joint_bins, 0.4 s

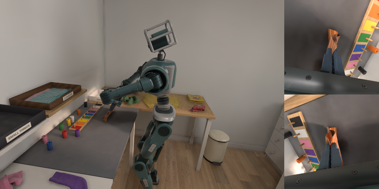R joints 58 59 -91 126 33 -70 -11, 405 -215 112, 45 0 -89, -89 1 -45, 2. L joints 68 13 -100 106 39 -85 9, 404 -19 110, 43 -1 -90, 90 -1 43, 2. Torso joints 454. Base. Camera 28 1192 732, 9 -93 -35, -99 -12 6

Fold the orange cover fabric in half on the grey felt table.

117 126 122 125 126 130 131 1 118 128 122 127 129 134 133 3 130 128 128 128
